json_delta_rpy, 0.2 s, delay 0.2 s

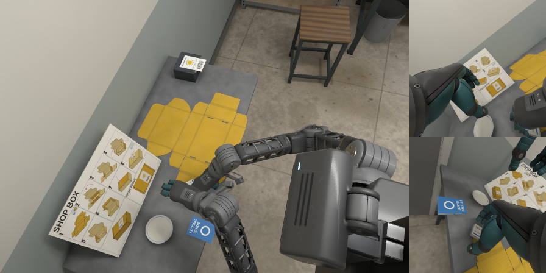R 472 -128 878, 1 0 -100, 65 76 1, 64, tips 15 7 125, 21 86 125, 4 86 125, -12 87 122. L 531 -59 1038, 35 -4 -94, -93 12 -35, 60, tips 15 -10 125, 21 -84 125, 4 -84 125, -12 -85 122. Base. Camera 297 131 1973, 21 -40 -89, -94 -33 -8

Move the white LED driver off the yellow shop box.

{"base": {"forward": 19.3, "left": -0.7, "turn_left": -0.1}}
